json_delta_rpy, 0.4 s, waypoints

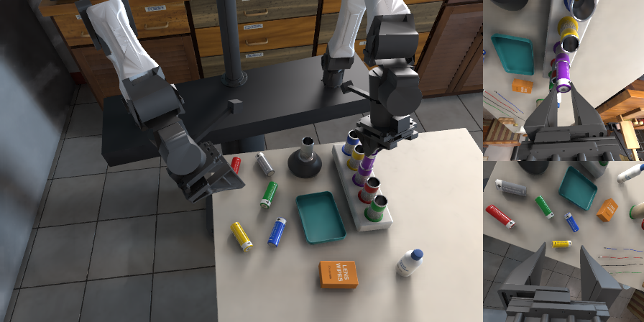R 435 -88 183, 20 39 -90, 92 24 31, 60. L 428 229 156, 38 8 -92, -22 98 0, 24. Camera 836 -123 768, -59 8 -80, 22 97 -7

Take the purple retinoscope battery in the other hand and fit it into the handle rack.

{"left": {"position": {"x": 0.5, "y": -0.3, "z": -25.8}, "rotation": {"roll": 0.1, "pitch": 0.4, "yaw": 0.2}, "grip": 0.25}}
